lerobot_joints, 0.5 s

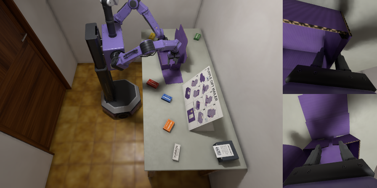R joints 137 17 30 91 -18 -70 -34, 541 -163 87, 1 0 -100, -100 4 -1, 58. L joints 143 -4 23 105 -52 -27 76, 559 92 45, 46 2 -89, 2 100 3, 36. Torso joints 618. Base. Camera 113 -1143 1193, 7 53 -85, 99 -16 -1
{"right_j1.pos": 136.6, "right_j2.pos": 17.2, "right_j3.pos": 30.2, "right_j4.pos": 90.9, "right_j5.pos": -18.4, "right_j6.pos": -70.4, "right_j7.pos": -34.3, "right_grip.pos": 61, "left_j1.pos": 142.9, "left_j2.pos": -4.5, "left_j3.pos": 23.2, "left_j4.pos": 105.1, "left_j5.pos": -52.1, "left_j6.pos": -27.3, "left_j7.pos": 76.5, "left_grip.pos": 39, "t1.pos": 618.1, "forward.pos": 0.0, "left.pos": 0.0, "turn_left.pos": 0.0}

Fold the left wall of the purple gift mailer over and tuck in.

{"right_j1.pos": 134.7, "right_j2.pos": 16.8, "right_j3.pos": 30.0, "right_j4.pos": 89.6, "right_j5.pos": -18.5, "right_j6.pos": -70.3, "right_j7.pos": -34.8, "right_grip.pos": 63, "left_j1.pos": 139.9, "left_j2.pos": -8.6, "left_j3.pos": 22.1, "left_j4.pos": 102.4, "left_j5.pos": -53.6, "left_j6.pos": -30.5, "left_j7.pos": 81.6, "left_grip.pos": 0, "t1.pos": 616.9, "forward.pos": 0.0, "left.pos": 0.0, "turn_left.pos": 0.0}
